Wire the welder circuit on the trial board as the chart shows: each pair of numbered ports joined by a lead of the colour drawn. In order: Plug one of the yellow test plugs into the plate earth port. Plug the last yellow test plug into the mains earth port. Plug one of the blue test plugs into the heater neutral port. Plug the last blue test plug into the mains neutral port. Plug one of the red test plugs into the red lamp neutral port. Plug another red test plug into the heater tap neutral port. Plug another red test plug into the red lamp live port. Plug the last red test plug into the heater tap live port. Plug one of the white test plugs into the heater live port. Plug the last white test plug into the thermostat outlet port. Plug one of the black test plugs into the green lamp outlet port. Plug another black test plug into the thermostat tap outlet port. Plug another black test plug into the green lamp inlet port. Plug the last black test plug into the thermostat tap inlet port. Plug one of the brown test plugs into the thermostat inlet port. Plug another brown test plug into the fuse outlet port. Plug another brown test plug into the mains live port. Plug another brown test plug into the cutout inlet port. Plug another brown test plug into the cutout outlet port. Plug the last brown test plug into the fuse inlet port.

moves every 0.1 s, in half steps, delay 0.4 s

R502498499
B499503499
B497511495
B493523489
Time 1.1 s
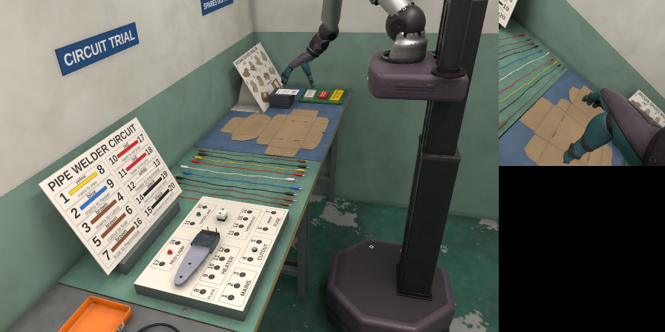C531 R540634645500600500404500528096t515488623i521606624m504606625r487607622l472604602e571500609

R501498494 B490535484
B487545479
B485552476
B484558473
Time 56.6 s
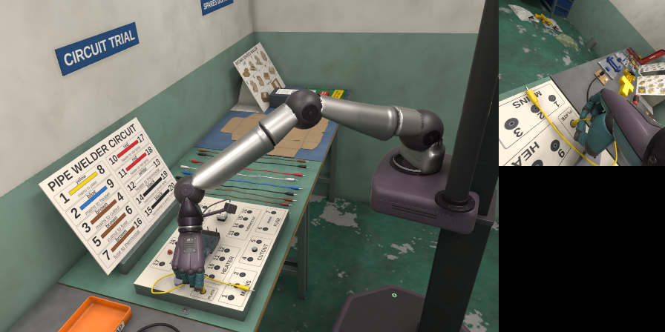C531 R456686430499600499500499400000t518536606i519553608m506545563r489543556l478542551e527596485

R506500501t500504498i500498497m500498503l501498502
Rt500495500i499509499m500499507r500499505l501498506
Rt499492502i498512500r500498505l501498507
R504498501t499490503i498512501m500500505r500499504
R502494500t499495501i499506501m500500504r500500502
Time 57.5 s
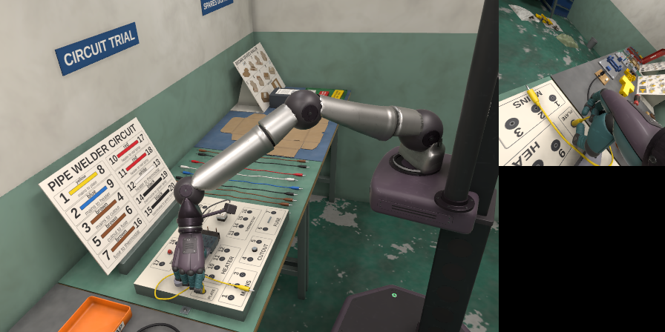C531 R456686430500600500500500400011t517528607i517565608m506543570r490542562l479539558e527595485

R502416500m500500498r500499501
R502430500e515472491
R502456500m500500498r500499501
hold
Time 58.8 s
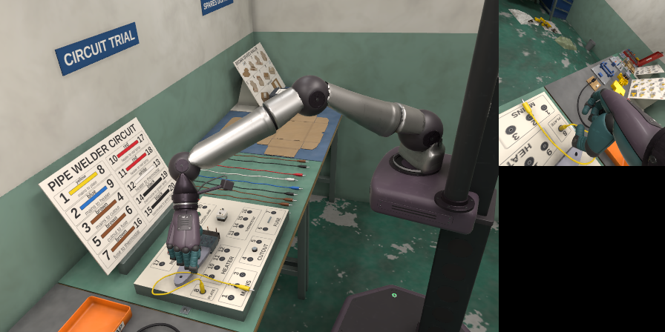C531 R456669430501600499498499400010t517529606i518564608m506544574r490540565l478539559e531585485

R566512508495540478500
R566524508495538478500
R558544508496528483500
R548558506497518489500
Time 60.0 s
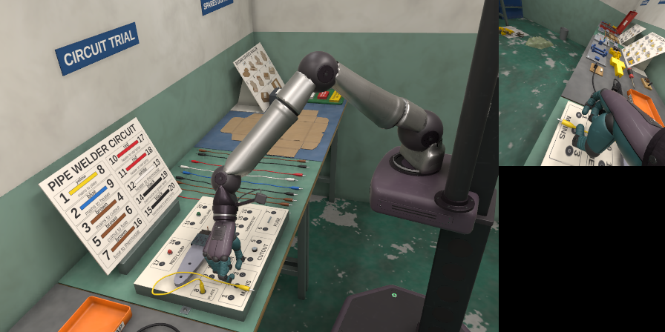C531 R478682432522597490458500409010t517529607i518565608m506544574r490540566l479539560e536574491

R513520497496502493500
R518534494493504486500
R520542493493504486500
R516542494493504488500
R513538497496502493500e483532496
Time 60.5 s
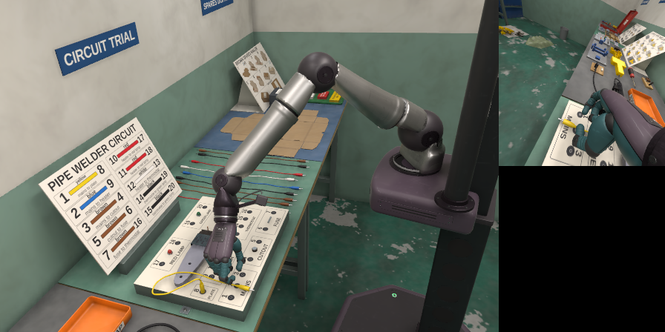C531 R479683432523597489457500410010t517529607i518565608m506544574r490540566l479539560e536575492

R506530500
R504522501
hold
hold
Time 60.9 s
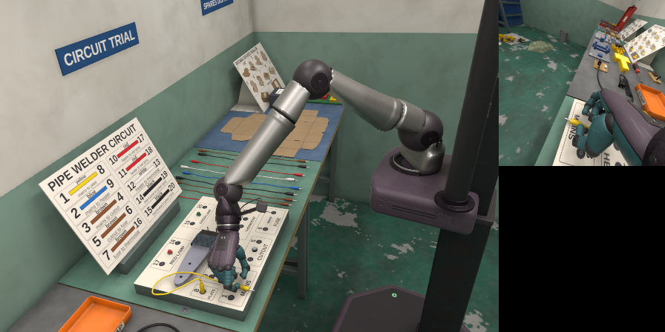C531 R482690431530594485456500410010t517529607i518565608m506544574r490540566l479539560e532581493

R502500500
hold
hold
Rt500505500i500495500
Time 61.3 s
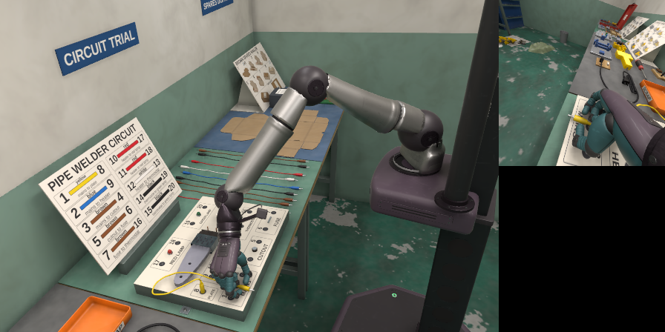C531 R482693431531594484455500410010t517529606i518565608m506544574r490540566l479539560e531583492

hold
Ri501495500
Ri501495500
Ri501495500
Rt499498500i500495500
Rt500498500i500499500
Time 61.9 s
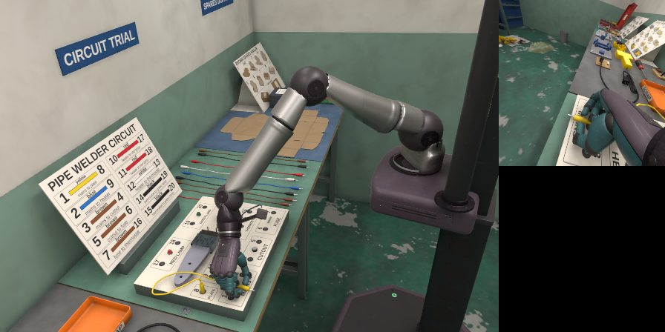C531 R482693431531594485455500410004t518533606i518560608m506544574r490540566l479539560e531583492

Rt500502498i500498498m500500499r500500499l500500499
Rt501506497i501496497m500500497r500500497l501500497
Rt501508497i501494497
R502494500t501505498i501496498m500500497r500500497l501501497
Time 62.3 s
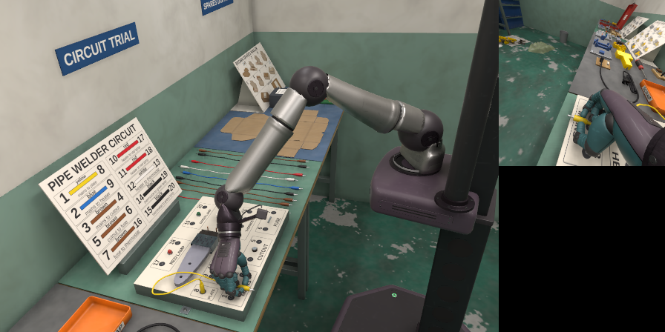C531 R482693431531594485455500410002t518533606i519556608m506544574r490540566l479539560e531583492

R502488500t500503499i500497499m500500497r500500497l501500497
R502482500t500502499m500500497l500500498
R502476500m500500497r500500497l500500498
R504472501m500500497r500501498
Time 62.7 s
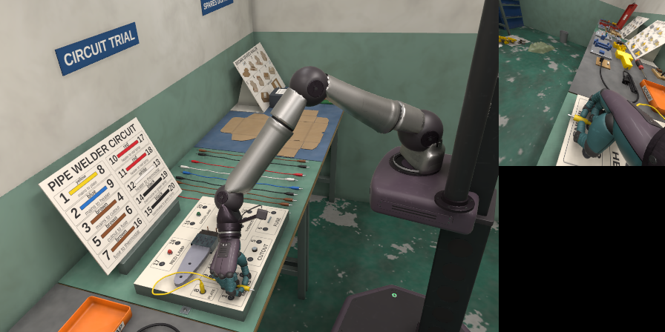C531 R482694431531594485455500410000t518535605i519555607m506544571r490540563l479539557e531583492

R504470501m500500497r500501498l500501499
R504472501
hold
hold
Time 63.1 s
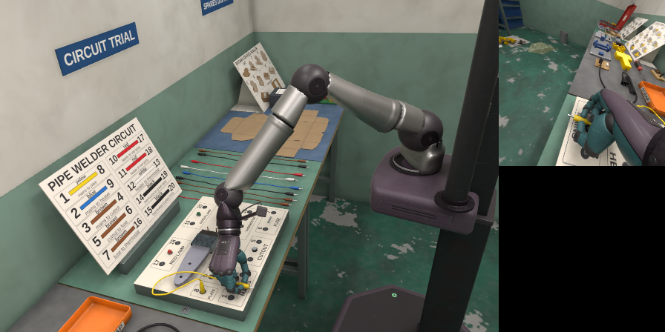C531 R482690431531594484455500410000t518535606i519555607m506544567r490540559l479540554e532581492

hold
hold
hold
hold
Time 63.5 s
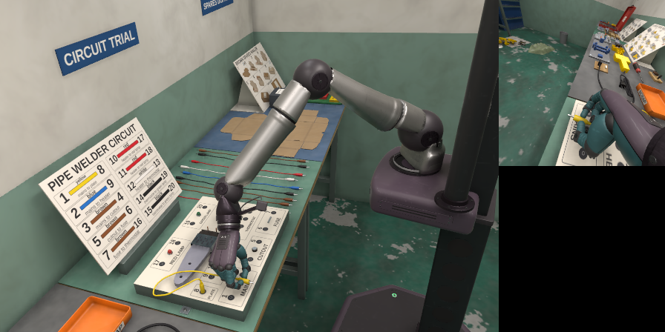C531 R482687431531594485455500410000t518535606i519555607m506544565r490541559l478540553e534579492

R500496500
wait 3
R502488500500504506500
R504478501500510515500r500501499l500501499
R504460501502516525500
R503448503502522532500t500503499i501496498m500501499
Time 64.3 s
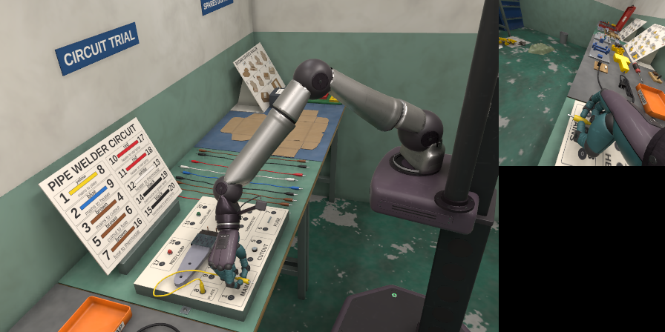C531 R482687431531594485455500410000t518535606i519555607m506544565r490541559l478540553e534579492

R503440503503524538500
R503440503504526540500t500504499
R503446503504522540500
R504456501504518540500
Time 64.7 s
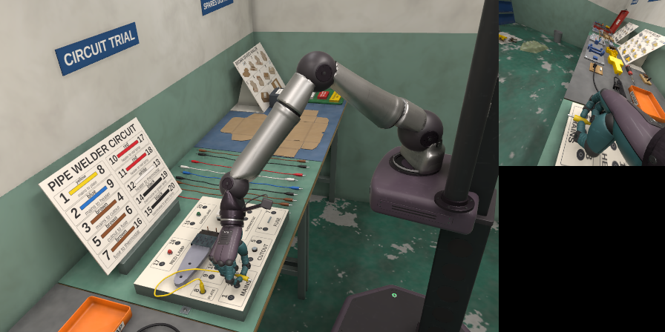C531 R481682431519597483449495414000t518535606i519555607m506544565r490542558l478541552e538572495

R504464501506512541500
R500466500505508545500
R492468498505504547500
R486472497502498550500
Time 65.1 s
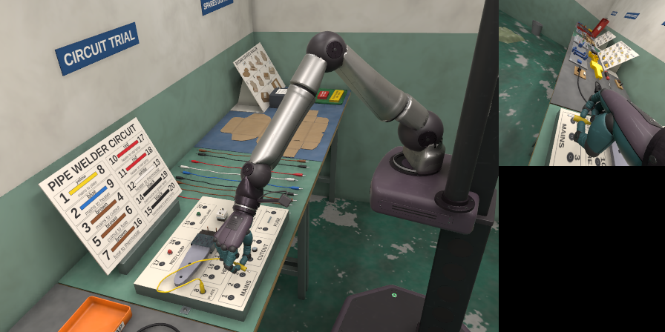C531 R480673431494599484441484421000t518535606i519555607m506545564r490542558l478541552e543565507

R485480494502494550500t500505498i500495498m500500499r500501499l500500499
R485492492502490548500i501494497
R488498491503488546500t500507497r499501498
R487504493505486547500t501508496i502493496m500500499
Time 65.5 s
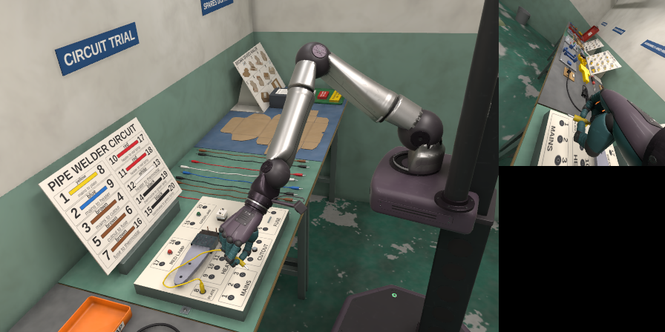C531 R479669431469594488444472422000t518535606i519555607m506545564r490542558l478541552e537581530

R487506493505484547500t501507496i501493496
R487506493505484547500t501505497i501494497
R487508493505484545500t500505498i500495498
R487510493505484545500i501495497e496596526
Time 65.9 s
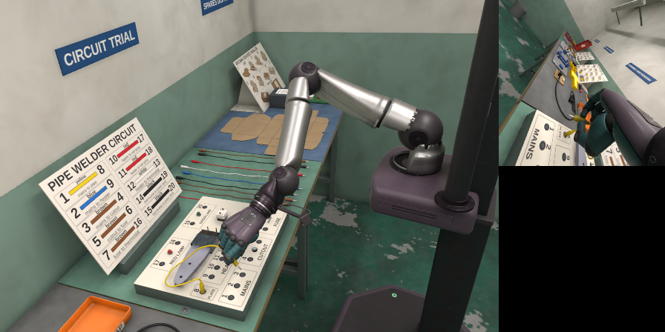C531 R475668429446583488458461418000t518535606i519555608m506545563r490543556l478541551e534596537

R485518494505482545500t501507497i501494497
R486526497504478542500t501508496i501493496
R490534498503478530500i501492496
R496538501502480517500
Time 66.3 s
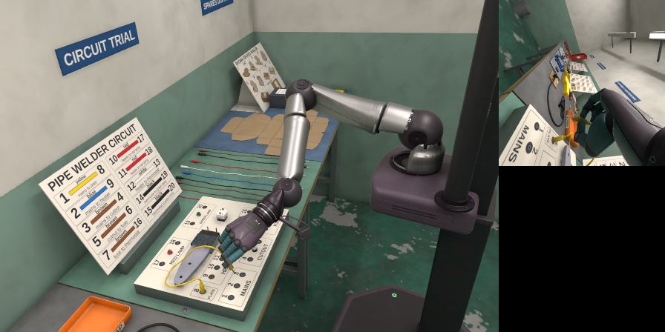C531 R472669428428567484477455414000t518535606i519555608m506545563r489543556l478541551e532611541

R500530502500486506500i502493496
Rt500505498i501496498l500501499
Rt500503498i500497498l501500500
Rm500500501r500500501
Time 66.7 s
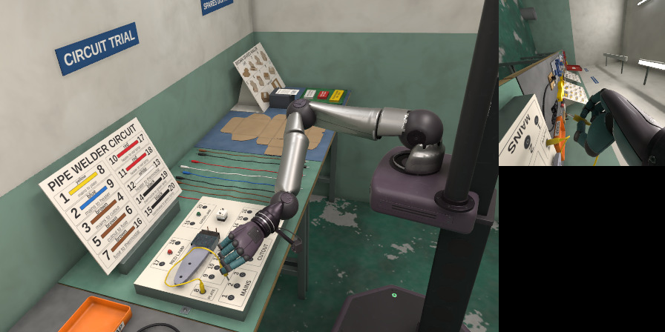C531 R469673427419553476496454411000t518535606i519555608m506545563r489543556l478541551e533627546

hold
hold
R503502497514500501500
R502508492526500502500
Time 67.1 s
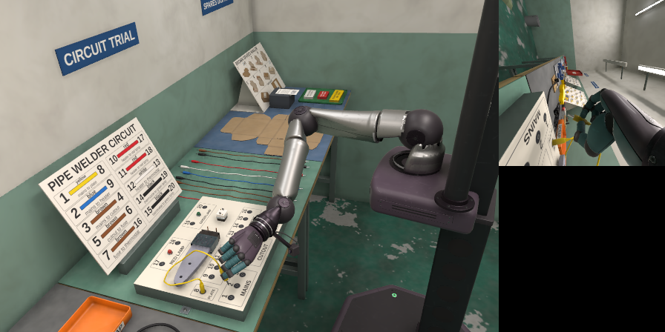C531 R469676427419552474499454411000t518535606i519555608m506545563r489543556l478541551e534631547

R503512488538500505500
R503514488540502506500t501505498i501496497e470378422
R503512488542502504500t501504499i501496498e477380412
R500512490542502504500t501505498i501495497
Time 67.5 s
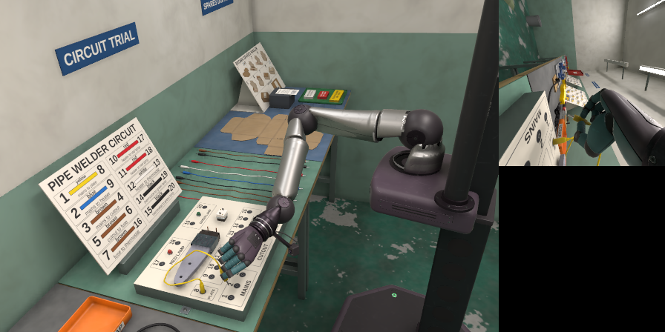C531 R469676427419554477500460408000t518535606i519555608m506545564r490543557l478541551e532625544

R500514490542502504500t500506497r500500499
R500518490538502505500i501494497m500500499
R501518494526502502500t500507496i501493496
R503516497t501508496i502492495
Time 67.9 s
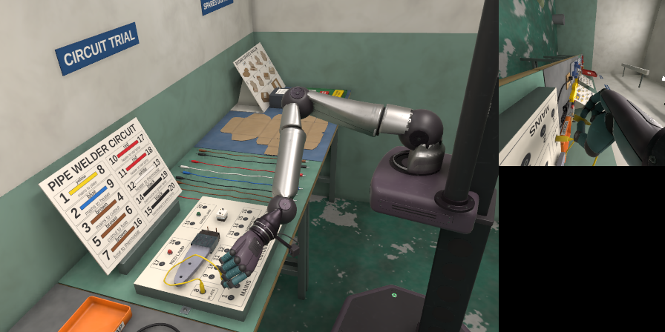C531 R469679425417555490500482402000t518535606i519555608m506545564r490543557l478541551e528606531

R502510500t500507497i501493496
R504504501502500500500t500504499i501496498
Rt500503499
Rm500500501
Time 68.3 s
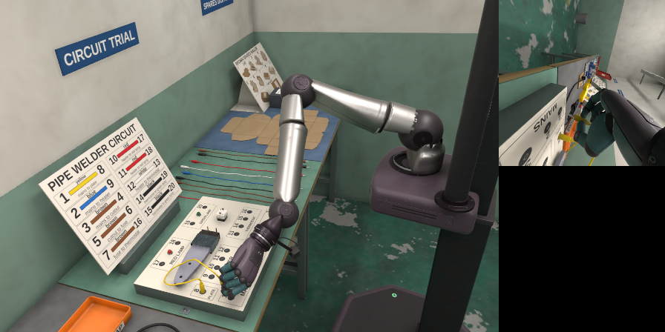C531 R469682424416555500499499400000t518535606i519555608m506545563r490543556l478541551e527595518

R502498500r500500501
Rl500500501
R504502501
R508508500
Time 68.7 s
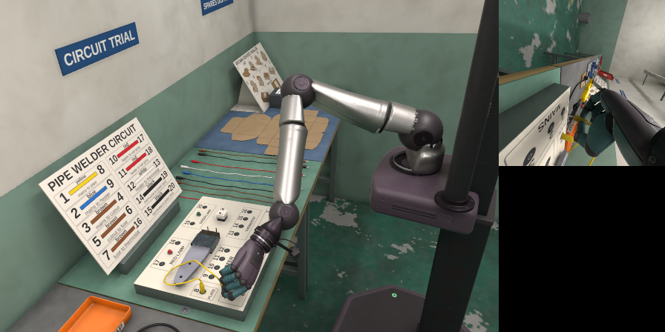C531 R469683424416554500499500400000t518535606i519555608m506545563r490543556l478541551e527595518

R510514500
R508514500
R508510500
R506508501
R508506502
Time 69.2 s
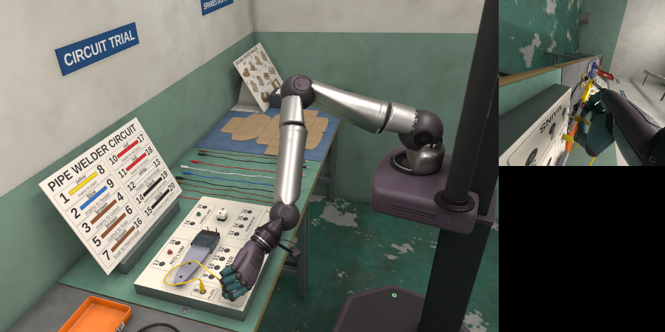C531 R469684424416555500499500400000t518535606i519555608m506545564r490543557l478541552e527596517

R506506501
R506504501
R506504501t501504498
R508504502t502505497i501495497r500500499l501500499
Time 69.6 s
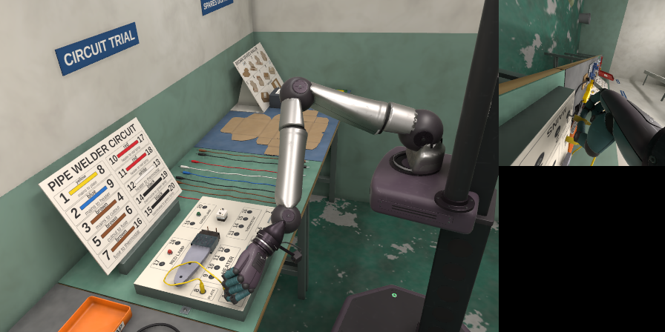C531 R470686424416554500499500400000t518535606i519555608m506545564r490543557l478541552e526598517

R512504501t502506497i501494496
R514504501t502507497i501493496m500500499
R516504502t502508497i501492496l500501500
R516504502
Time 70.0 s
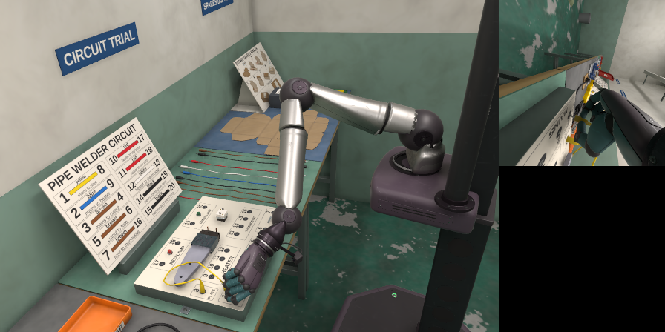C531 R471687424416554500499500400000t517535606i519555608m506545564r490543557l478541552e526598517

R514504501t502508496i502492495r500501499
R510504502
R505506503
R501506504501500494500
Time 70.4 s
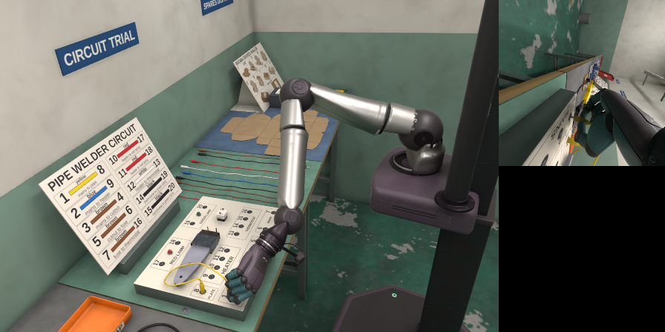C531 R472687424416554500499500400000t517535606i519555608m506545563r490543557l478542551e526598517

R500506502500500485500
R498506501500500475500e505480495
R499506498499500469500
R500504498500500465500
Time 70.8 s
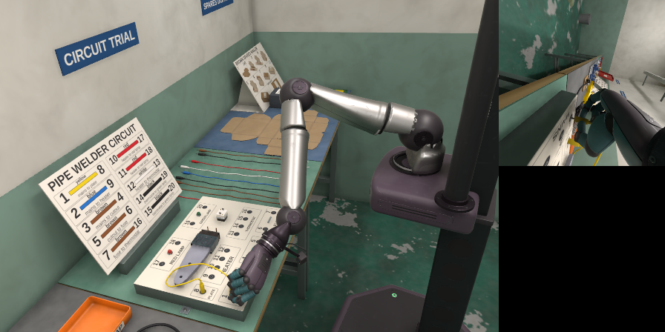C531 R473687424416555500499500400000t517535606i520556608m506545563r490543556l478542551e526598517

R502500500500500465500t502507497
R504500501499500469500t501509496i501491495
hold
hold
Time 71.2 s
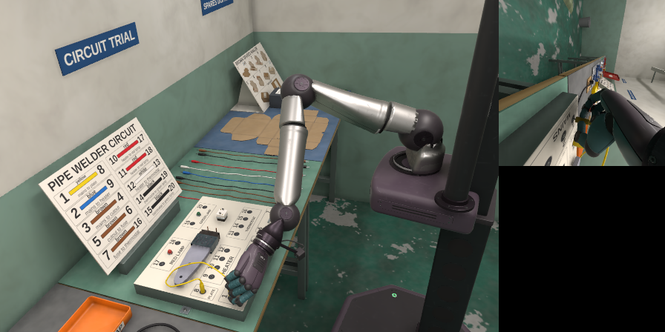C531 R473689424426567500499500400000t517535606i520556608m506545563r490543556l478542551e527593516

Ri500490495
hold
hold
Rt502508496i500492495m500500501r500499501
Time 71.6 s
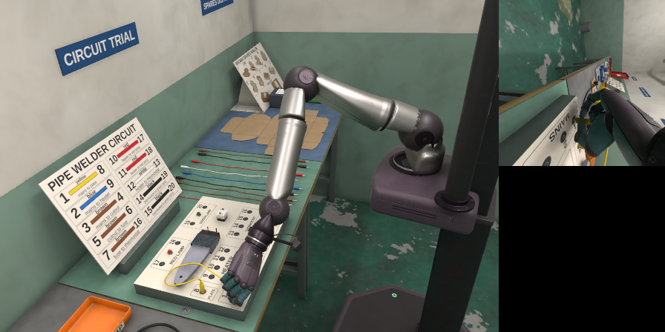C531 R473689424435576500499500400000t517535606i521556608m506545563r490543556l478542551e529588513

R503498503t501502498i499498497m500499505r500498504l500499501
Rt501496500i499507499m500498508r500498507l501498504
Rt501493502i499510499m500500506r500498508l501498505
Rt500492502i498509500m500500506r500499507
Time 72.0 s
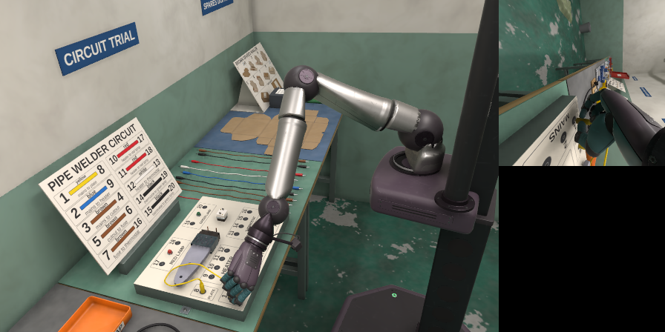C531 R473689424436577500499499400000t516535606i520556609m506545563r490543556l478542551e529588513

Rt500496500m500500505r500499505
Rt500499499i499501500r500500504l500500502
Rm500500501
Rl500500502
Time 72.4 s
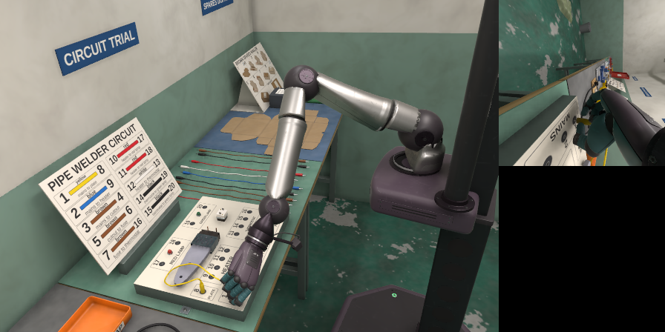C531 R474689424436577500499500400010t517529607i518565608m506544571r490540564l479540556e529588513

hold
R500496500500500492500
R498492500501498478500m500501501l500499501
R496488499501498463500
R496484499501500455500r499501500
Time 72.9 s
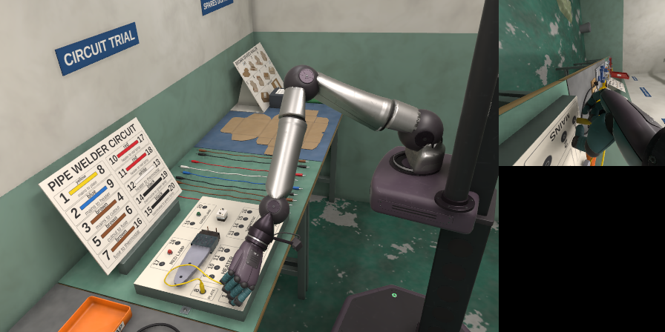C531 R474689424436576500499499400012t517528607i517566608m506543574r490540567l479540559e529588513

R496480499500500451500
R494478499500502451500m499500500r500501499
R494478500498500450500
R494480500500500451500e506498435
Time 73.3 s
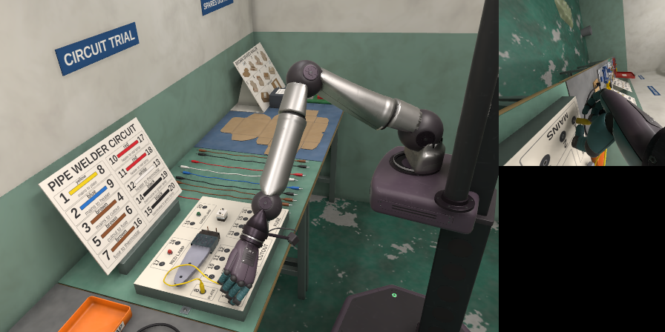C531 R474689424449586500500500400012t517528606i517566608m506544574r490540567l478539560e532582506

R496482501500500451500e497514446
R496484501500500451500r500499500e489528452
R498488501500500459500m501499500
hold
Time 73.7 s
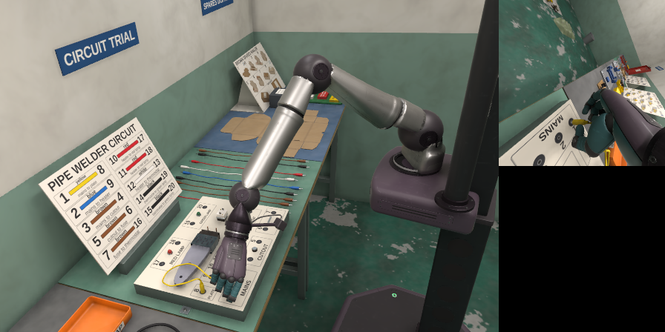C531 R473686424475597499500499400012t517528606i517566608m506544575r490541566l478539560e534577495

hold
R502496500
hold
R502498500
